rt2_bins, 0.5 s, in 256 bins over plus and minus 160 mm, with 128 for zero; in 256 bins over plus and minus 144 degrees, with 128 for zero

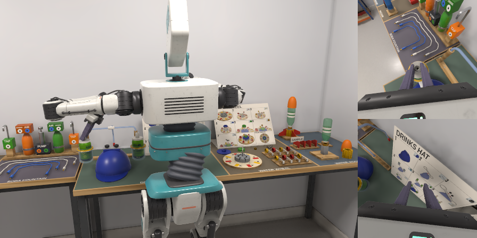R 547 -97 256, 36 21 -91, 51 -86 0, 42. L 400 459 196, 21 50 -84, 92 -38 1, 20. Base. Camera -1192 276 693, 94 -21 -26, -22 -97 -1

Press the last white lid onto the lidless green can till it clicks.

0 128 128 128 128 128 128 172 128 128 137 128 128 128 171 128 128 128
